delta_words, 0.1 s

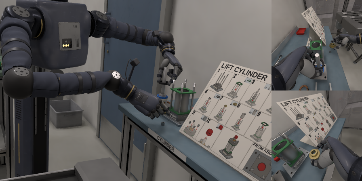R 131 363 1080, 58 61 53, 67 0 -74, 24, tips 15 20 125, 16 72 125, 6 45 63, -10 43 56, -22 41 51. L 150 293 1275, -34 87 -36, -73 0 68, 26, tips 15 -18 124, 15 -73 126, 6 -44 65, -10 -42 58, -22 -41 53. Base. Camera 427, 2 26 97, 100 -9 0

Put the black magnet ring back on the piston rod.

R right 0 close 15t502513498i501487497m500500500r500500500l500500500 L left 1 down 28 tipaway 0 close 15t500493499i500507499m500500500r500501500l500500500 B500500500
